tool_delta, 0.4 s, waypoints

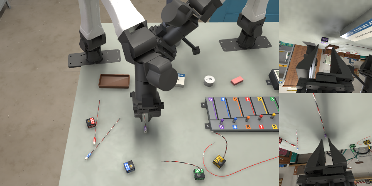R 14 654 414, 2 89 -46, 100 1 6, 18. L 57 645 645, -69 72 -5, 6 -1 -100, 42. Camera 692, 0 79 61, 100 1 0

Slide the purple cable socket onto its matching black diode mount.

R495500504501499503500 L500497504500500500500
